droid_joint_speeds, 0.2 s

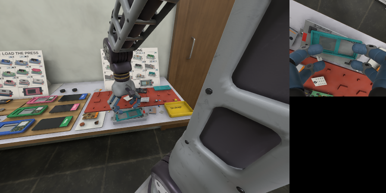R joints 6 -8 130 0 59 -89, 633 -31 65, -1 0 -100, 12 99 0, 51, tips 18 -33 133, 18 33 132, -18 33 132, -18 -33 132. Torso joints 157. Base. Head -41 34. Camera 313 132 368, 63 -54 -56, -66 -76 0

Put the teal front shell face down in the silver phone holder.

[0.08, 0.02, 0.02, 0.07, -0.02, 1.43, 0.59, 0.000, 0.000, 0.000, 0.000, 0.000, 0.000, 0.000, 0.000, 0.000, 0.000, 0.000, 0.000, 0.000, 0.000, 0.000, 0.00, 0.00, 0.00]
